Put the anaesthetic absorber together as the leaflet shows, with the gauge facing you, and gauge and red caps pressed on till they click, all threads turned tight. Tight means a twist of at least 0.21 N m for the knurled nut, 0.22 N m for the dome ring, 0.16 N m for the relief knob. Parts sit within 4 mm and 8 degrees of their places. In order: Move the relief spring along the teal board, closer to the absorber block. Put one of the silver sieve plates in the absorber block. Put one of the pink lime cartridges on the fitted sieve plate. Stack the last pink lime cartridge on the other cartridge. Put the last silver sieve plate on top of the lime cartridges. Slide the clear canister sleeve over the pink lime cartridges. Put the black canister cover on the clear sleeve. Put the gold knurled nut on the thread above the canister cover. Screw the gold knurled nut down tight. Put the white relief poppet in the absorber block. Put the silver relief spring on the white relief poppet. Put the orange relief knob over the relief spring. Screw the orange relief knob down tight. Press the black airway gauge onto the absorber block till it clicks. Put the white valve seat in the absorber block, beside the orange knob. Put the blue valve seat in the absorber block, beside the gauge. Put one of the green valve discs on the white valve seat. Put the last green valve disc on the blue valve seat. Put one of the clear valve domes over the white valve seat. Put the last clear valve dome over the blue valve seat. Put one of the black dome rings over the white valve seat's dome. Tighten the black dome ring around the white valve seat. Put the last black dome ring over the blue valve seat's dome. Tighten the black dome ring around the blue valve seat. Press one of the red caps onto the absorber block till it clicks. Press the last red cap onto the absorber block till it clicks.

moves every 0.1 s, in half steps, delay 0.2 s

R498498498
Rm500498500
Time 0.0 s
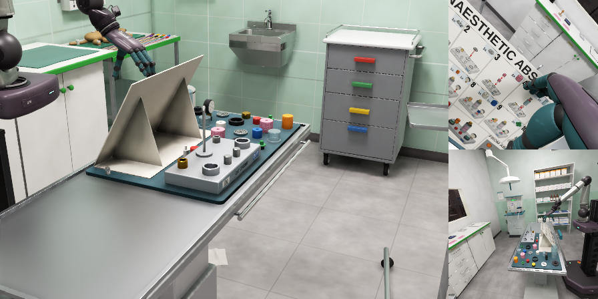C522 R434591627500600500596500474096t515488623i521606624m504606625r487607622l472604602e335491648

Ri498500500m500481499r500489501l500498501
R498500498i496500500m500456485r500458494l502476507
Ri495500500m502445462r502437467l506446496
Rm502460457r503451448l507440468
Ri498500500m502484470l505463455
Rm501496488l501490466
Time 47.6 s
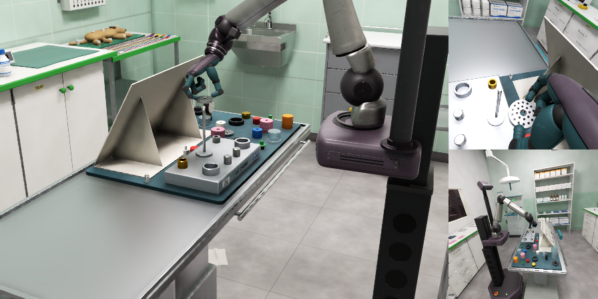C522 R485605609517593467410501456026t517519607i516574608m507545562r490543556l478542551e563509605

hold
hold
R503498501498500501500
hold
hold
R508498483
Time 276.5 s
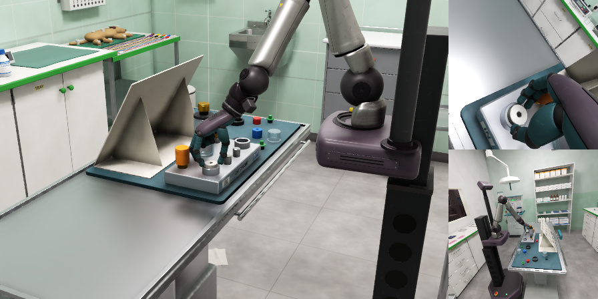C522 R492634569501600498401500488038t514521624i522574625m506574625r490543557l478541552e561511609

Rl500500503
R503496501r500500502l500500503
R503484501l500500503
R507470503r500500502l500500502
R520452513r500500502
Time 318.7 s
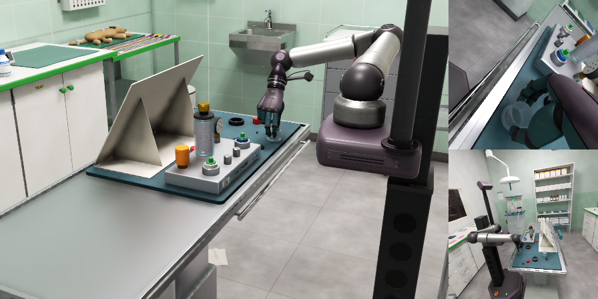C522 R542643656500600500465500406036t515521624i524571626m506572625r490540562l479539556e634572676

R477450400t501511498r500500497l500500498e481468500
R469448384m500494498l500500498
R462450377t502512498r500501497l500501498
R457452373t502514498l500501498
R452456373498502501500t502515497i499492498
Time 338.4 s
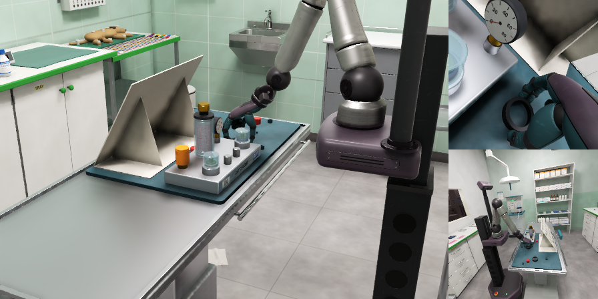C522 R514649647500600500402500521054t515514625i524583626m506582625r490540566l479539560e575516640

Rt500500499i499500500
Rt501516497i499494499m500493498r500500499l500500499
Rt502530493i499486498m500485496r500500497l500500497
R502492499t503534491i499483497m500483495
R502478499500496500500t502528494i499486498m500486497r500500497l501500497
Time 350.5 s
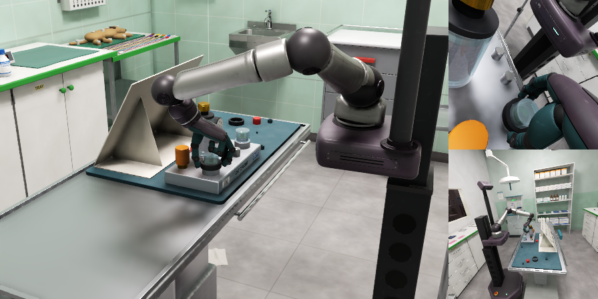C522 R493634569500600500590500543058t515510624i524583625m506583625r490543556l478542551e552554534

R502496503502364499500r500499504l500499504
R502496503503364501500r500497504l500499502
R502498503503364501500r500498504l501498503
R504498502501364502500
R503498501500364500500
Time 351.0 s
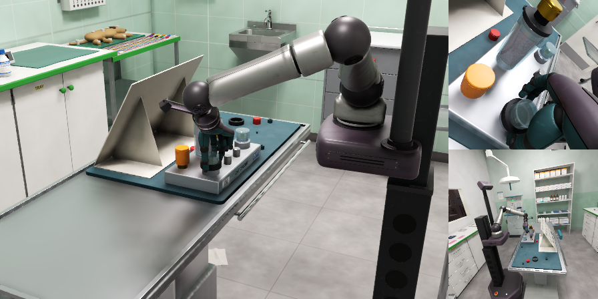C522 R493634569500600500517500599061t515509624i524585625m506584625r490540562l478540555e572543530

R503498501501364502500r500501502l500500501
R503500501501364502500l500501501
R503500501501366502500
R503500501500370500500l500501501
R503498501498386501500
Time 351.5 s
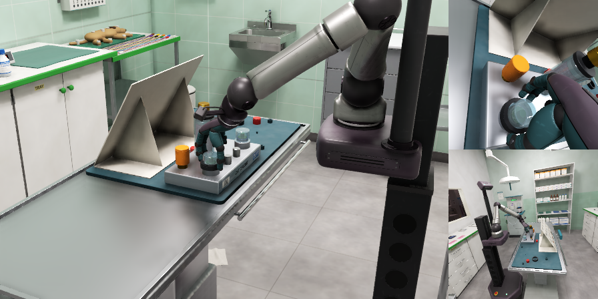C522 R493634570500600500428500569061t515509624i524585625m506584625r490540565l479539558e582525544

R502496499498410504500
R502496499498428504500
R502496499499438503500
R500496500498442501500
R501494502498444501500e460482617
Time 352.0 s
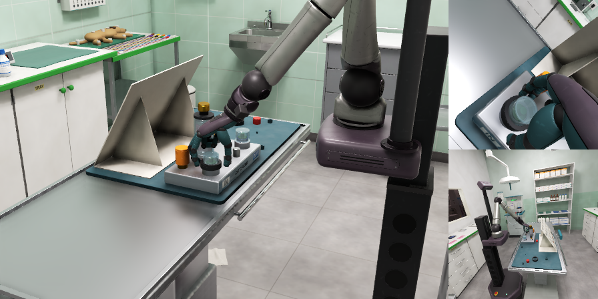C522 R493635569500600500400500504061t515509624i524585625m506584625r490540566l478539559e572511571

R499494503498444501500e463488611
R500494500498446501500
R500496500498446501500e470500589
R500496500498444501500e475506567
R503498501498432501500e473510532
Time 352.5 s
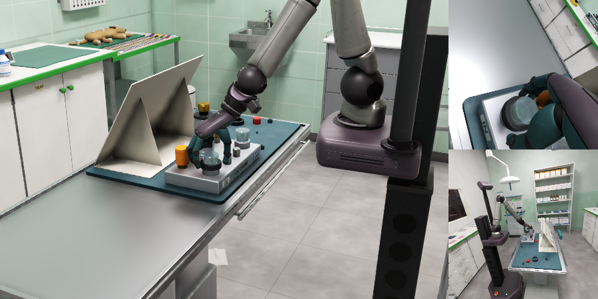C522 R492634569500600500407500464061t515509624i524585625m506584625r490540566l478539559e564509593

R503498501500420500500
R506500501501406497500
R507502503501392497500
R506502506501378497500
R506500506500370500500
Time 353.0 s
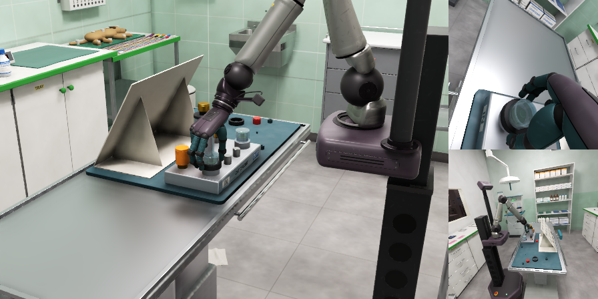C522 R492634568499600500439499421061t515509624i524585625m506584625r490540566l478539559e557512598

R504500507500380500500
R503500505500418500500
hold
hold
R503498501500496500500
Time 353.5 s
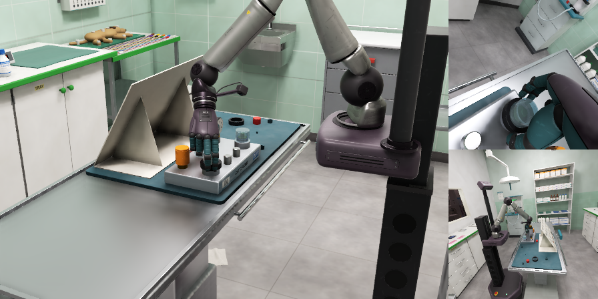C522 R492634569500600500514500401061t515509624i524585625m506584625r490540566l478539559e545519598

hold
Rt500502500i500497500m501498500
Rt500505500i500495500m501495500
R503498501500504500500i500495500m500495500
R503498501500506500500t500504500m500496500
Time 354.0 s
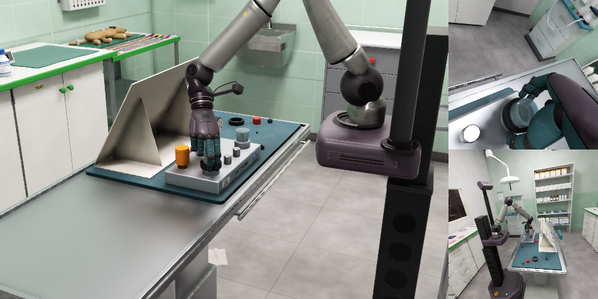C522 R492634569500600500516500401057t515510624i524582625m507582625r490540566l478539559e545519598

R501498502500510500500t500504500i499498500
R501498502500540500500t501515498i499493499m500493498r500500498l501500498
R501498502500582500500t502525495i499488498m499488497r500500497
R503498501498616501500t502523496r500500497l501501497
R503498501498632501500t502521497i499488499r500500497
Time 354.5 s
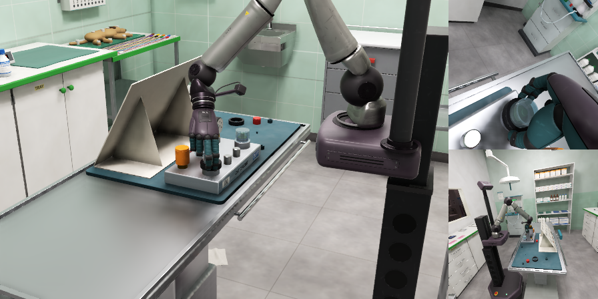C522 R492634569501600500495500400050t515515624i524579625m506579625r490540564l479539558e548517598

R504498502500620500500t501517498i499491500m500492499r500500497l501500498
R502498503500600500500t501513498i499494499m500495499r500500497l500500498
R502498503501580502500t500509499i499496500m500497500r500500497l500500498e538484503
R502498503501570502500t500507499i500497499m500498499l500500498
R504498502502564499500t500506500i500498500m500499500r500501498l500501498e527490472
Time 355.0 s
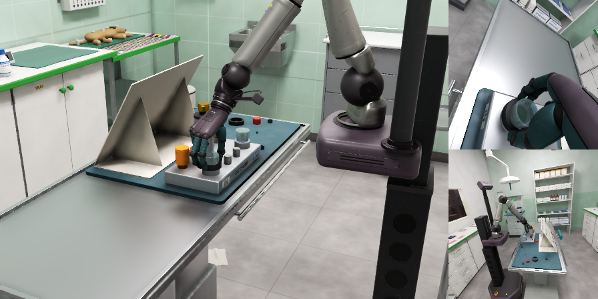C522 R492634569500600499421499438051t515513624i524578625m506578625r490540559l479540554e561510597

R504500502502560499500t500505500r500502500l500501500
R504500502500556500500t500507500m500498500
R504498502500556500500t501509499i499496499m500497499
R504498502500554500500t501509499m500496499r500501499
R502498503500556500500l500500499
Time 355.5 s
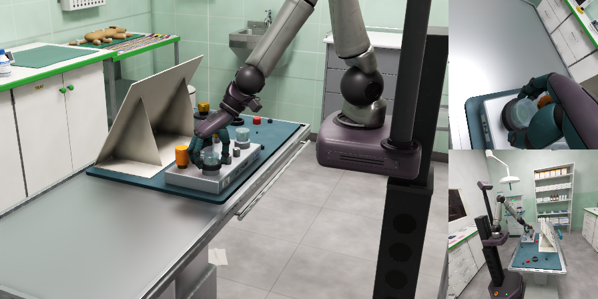C522 R492634569500600500404500473051t514513624i524579625m506579625r490542559l478541553e566509586

R502498503501562502500i499494500m500495499r499501498
R501498502501568502500t501509499l500501498
R503498501501572502500r500500498e548540384
R501498502501584502500
R501498502501606502500
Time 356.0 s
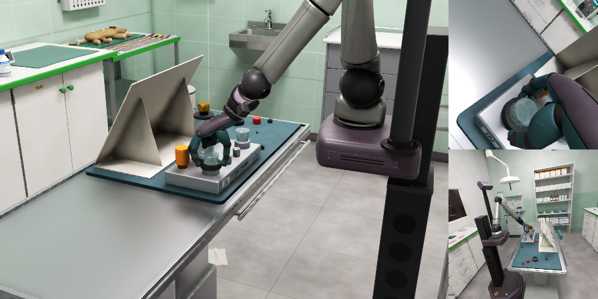C522 R493634569500600500403500523050t515514624i524580625m506579625r490543556l478542551e576514563

R501498502501624502500
R501498502500634500500t499508500i499495500m500497500
R501498502500638500500i499496500
R503500501500640500500m500498500r500500501
R503500501502640499500t501508499i500498499l501499501
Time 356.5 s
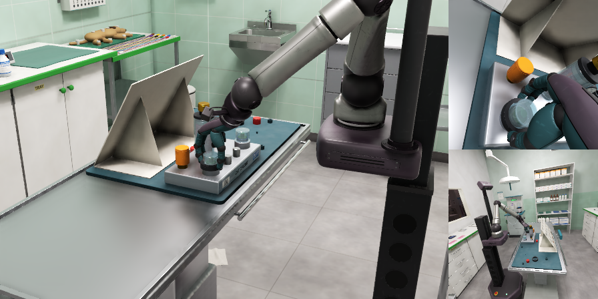C522 R492634569499600500459500591051t514512625i524578626m507578625r490543556l478542551e579528542

R503500501501640497500t501507499r500500502l501499502
R501500502499638498500t501506500m500499500r500499502
R501500504499638498500t501506500r500499502l500499502
R501500504499640498500t501508499m500497499
R501500504498640497500t502509499i499496500l501500500
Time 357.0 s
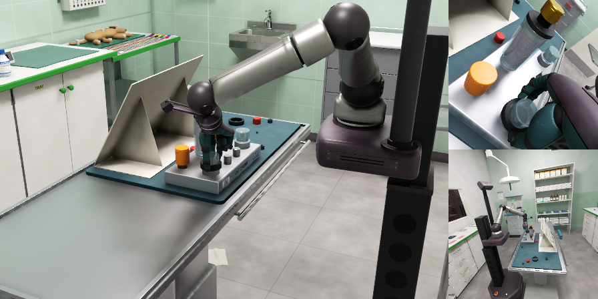C522 R493634569499600501547500588051t514513625i524579625m507579626r490542559l479541553e562543535

R501500504496640498500r499501499l500501499
R501500504497640499500r499501498
R501498504497616499500l500501499
R502498506499572498500
hold
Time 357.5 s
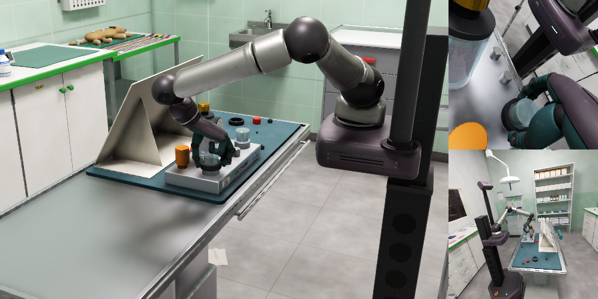C522 R492634569500600501600500509051t514513624i524579625m507579625r490542558l478541553e544549542

hold
hold
R503500505498502501500
hold
hold
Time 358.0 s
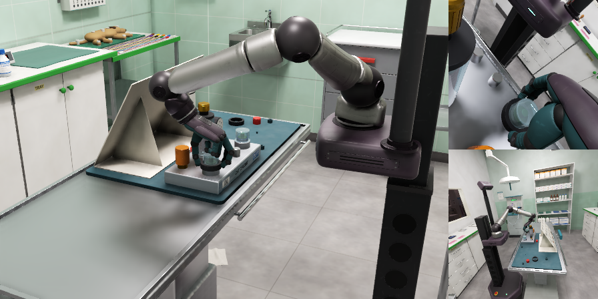C522 R492634569501600501600499495051t514513624i524578625m507579625r489542558l478542552e542549544

R502498503500498500500t502507500i500497500
R502498503500488500500t501502500i500499500m500499500
R503500505500454500500t500499500i500501500m500501500
R502500506498416501500t500497500i500503500m500504500
R502500503498386501500t499496500i500505500m500505500e553494460
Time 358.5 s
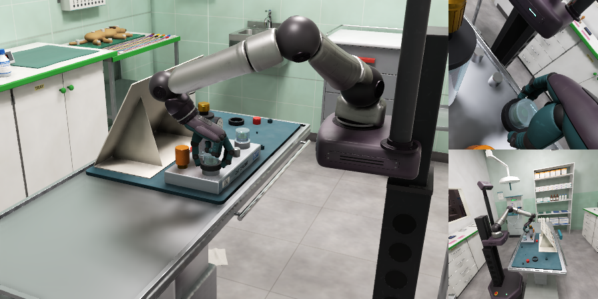C522 R493634569501600501600499509053t515511624i524579625m507579625r489542558l478542552e543549544

R503498501500374500500i500504500
R502496499500370500500t500499500i500503500m500502500r500500502l500500501
R501496502503368501500m500501500r500500503l500498503
R501498502503368501500t501501500r500498506l500499503
R501498502503368501500l501498504
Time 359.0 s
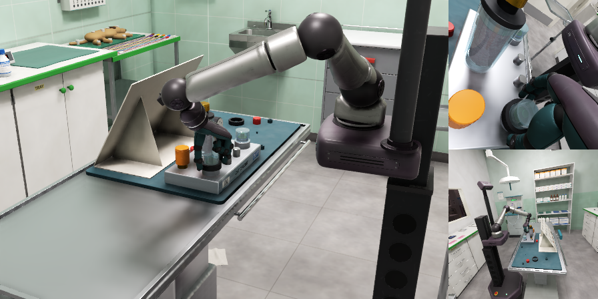C522 R493634569500600500563500578061t514508624i524584625m507584625r490542559l478541554e557545536

R500498500500368500500r500500502
R503498501500368500500r500500502l501499503
R503498501501368502500
R503498501501368502500
R502498499501368502500r500500501l500500501
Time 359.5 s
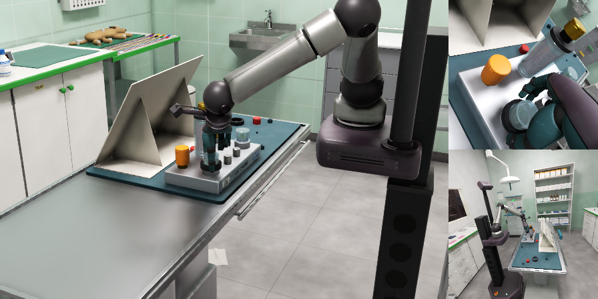C522 R492634569500600500464500593061t515509624i524584625m507584625r490541565l479539559e575532539

R502500499501368502500
R504500499498372501500
R504500499498376501500
R504500499498390501500
R502498499499404503500
